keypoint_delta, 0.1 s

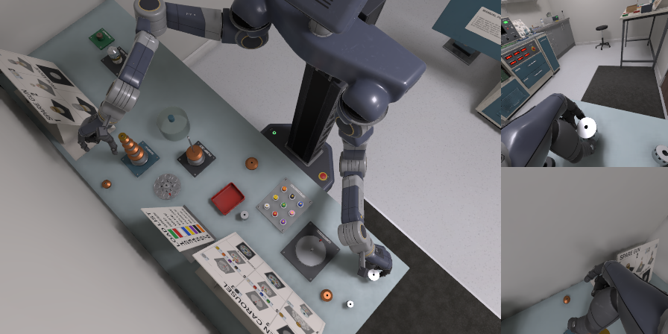R -452 1025 417, -3 94 -35, -99 1 11, 48, tips 15 4 125, 15 89 126, 6 43 74, -10 41 66, -21 39 59. L 405 1264 70, -2 92 -39, -100 1 8, 19, tips 15 -22 124, 15 -69 125, 6 -44 70, -10 -40 62, -21 -39 56. Base. Camera 1300, 0 94 33, 100 0 0

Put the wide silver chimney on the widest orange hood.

R500500500504500500495500501t500500500i500500500m500500500r500500500l501501499 L484476494509501501479501500t502477494i504523493m500500497r500500497l501499498
